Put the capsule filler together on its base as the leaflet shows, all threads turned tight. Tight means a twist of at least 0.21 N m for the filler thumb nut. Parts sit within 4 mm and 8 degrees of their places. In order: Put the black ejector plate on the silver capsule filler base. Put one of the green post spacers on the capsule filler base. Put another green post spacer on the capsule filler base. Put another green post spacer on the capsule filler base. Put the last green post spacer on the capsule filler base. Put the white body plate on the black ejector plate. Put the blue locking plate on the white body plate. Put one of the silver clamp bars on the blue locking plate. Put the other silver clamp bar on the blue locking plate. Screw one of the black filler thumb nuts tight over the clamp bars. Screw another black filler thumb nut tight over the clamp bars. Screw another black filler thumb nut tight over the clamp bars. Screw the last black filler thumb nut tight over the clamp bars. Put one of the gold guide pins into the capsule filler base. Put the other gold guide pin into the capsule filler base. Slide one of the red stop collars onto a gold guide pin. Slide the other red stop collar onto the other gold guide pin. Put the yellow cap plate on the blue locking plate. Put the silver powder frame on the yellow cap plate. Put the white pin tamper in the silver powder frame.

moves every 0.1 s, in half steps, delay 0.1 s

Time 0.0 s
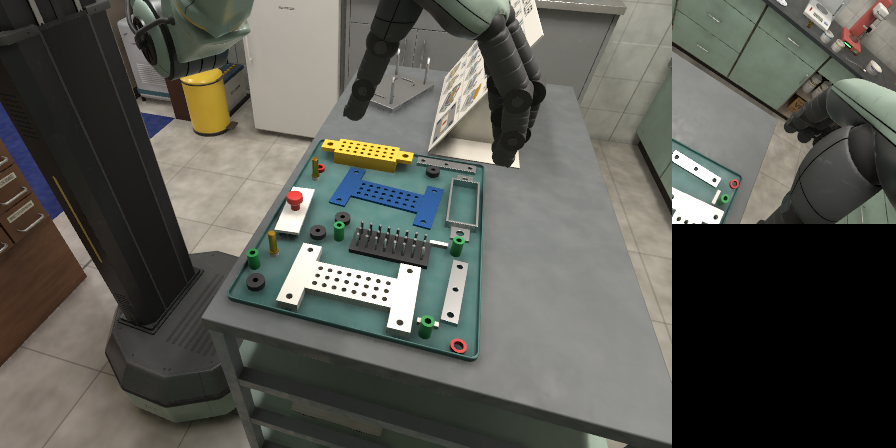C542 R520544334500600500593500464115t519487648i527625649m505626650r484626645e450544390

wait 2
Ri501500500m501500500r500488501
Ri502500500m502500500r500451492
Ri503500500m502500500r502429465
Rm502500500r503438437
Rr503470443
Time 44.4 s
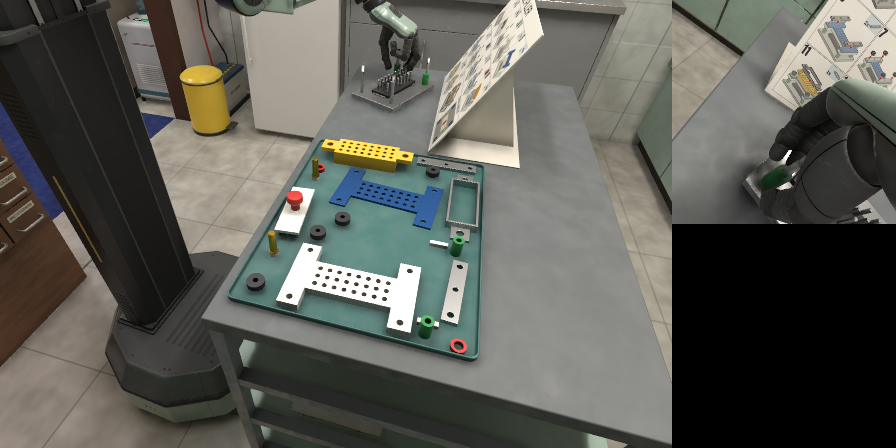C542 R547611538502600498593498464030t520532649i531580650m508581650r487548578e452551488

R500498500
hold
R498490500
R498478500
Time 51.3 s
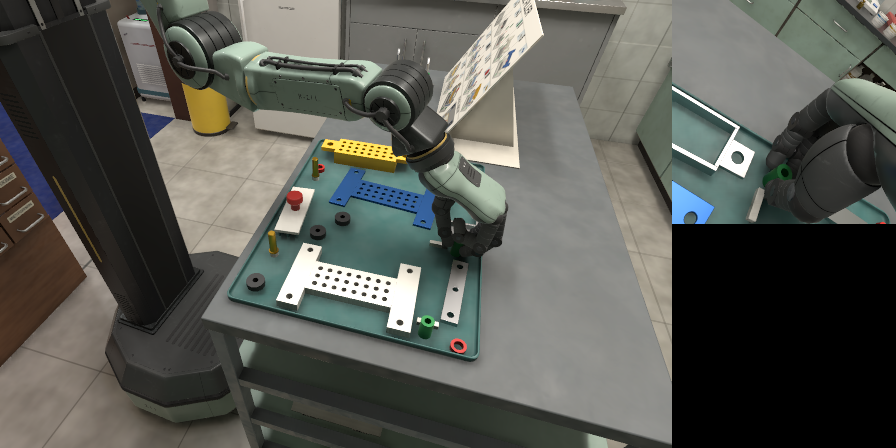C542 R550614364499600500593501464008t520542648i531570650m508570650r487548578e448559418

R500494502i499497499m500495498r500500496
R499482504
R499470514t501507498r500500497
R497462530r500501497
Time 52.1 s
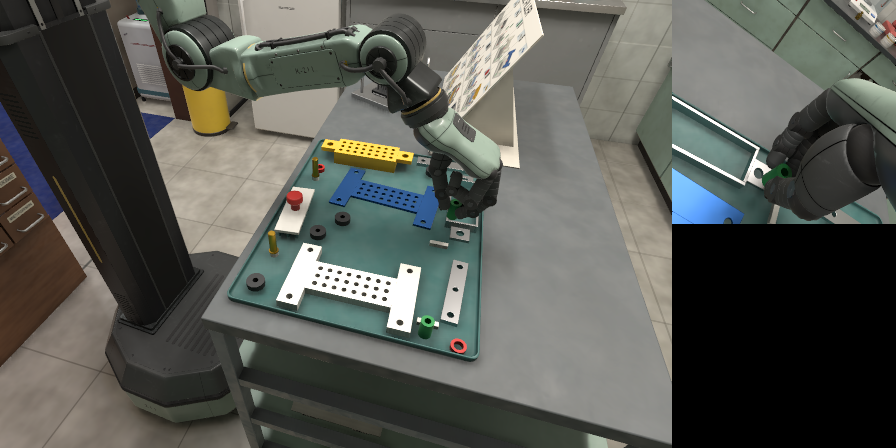C542 R548602378500600500593500464008t520543649i531570650m508569650r487549570e445562423

R490472602r500501498
R490474602
R492476603
R491478605
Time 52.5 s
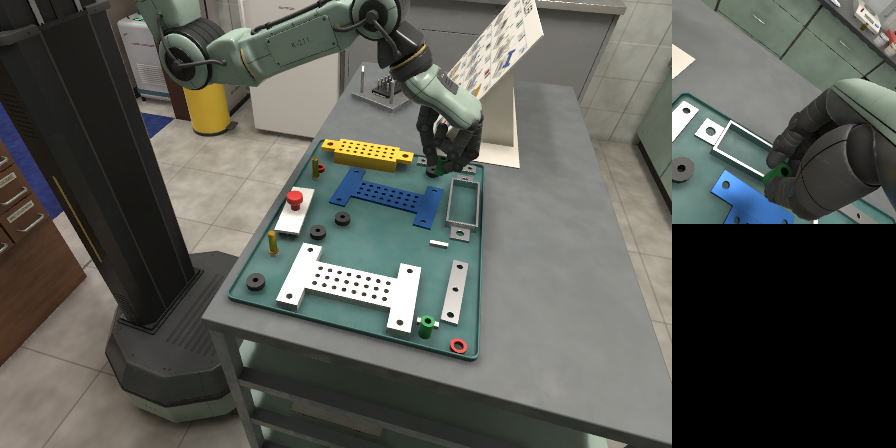C542 R546596400500600499593500464007t520543648i530570650m507569650r487551568e440566433

R491478605
R491480605
R491482605
R489484604
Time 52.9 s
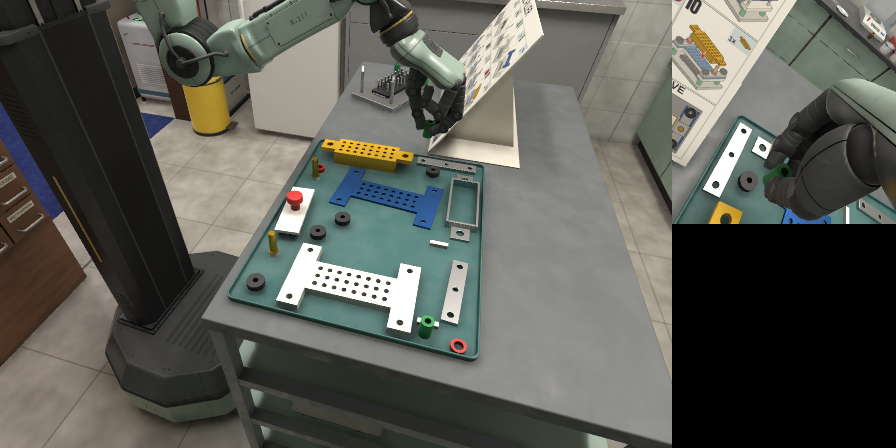C542 R544591423500600499593500464007t520543648i530570650m507569650r487551568e437568440

R491486605
R491488605
R491490605
R491492605
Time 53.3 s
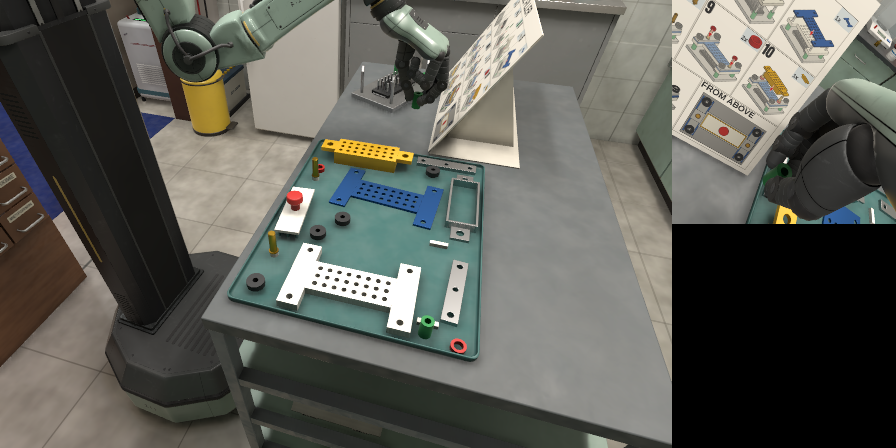C542 R542589446500600499593500464007t520543648i530570650m507569650r487551568e435569447

R491494605
R489496604
R491498605
R492498603
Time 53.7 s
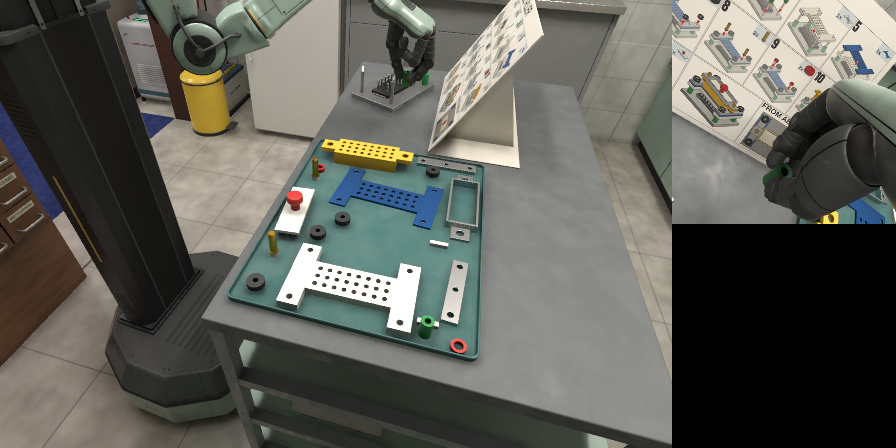C542 R540587469500600500593500464007t520543648i530570650m507569650r487551568e436568454

R492500595
R491504580
R494510558
R497516536
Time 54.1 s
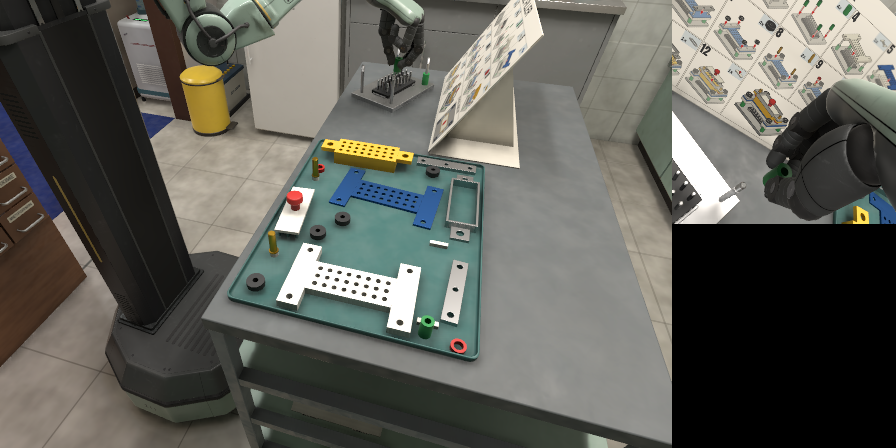C542 R538588489499600500593500464007t520543648i530570650m507569650r487551568e438567461

R500514518t500508498i499495498m500494498r500501500
R499508506t500507498i499496498m500495498
Rt500505499i499497499
hold
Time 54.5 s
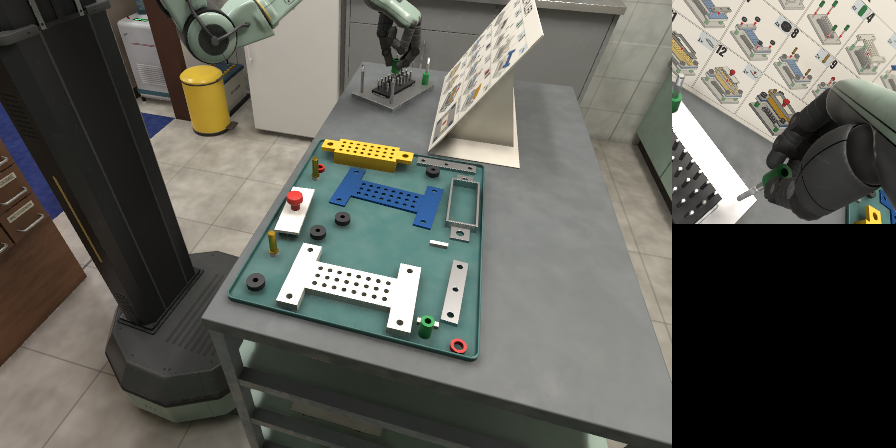C542 R538591492499600500593501464007t520543649i530570649m507568650r487551568e438566463

R500498500
Rt500507498i500497499m500496498
R500500500
R500502502
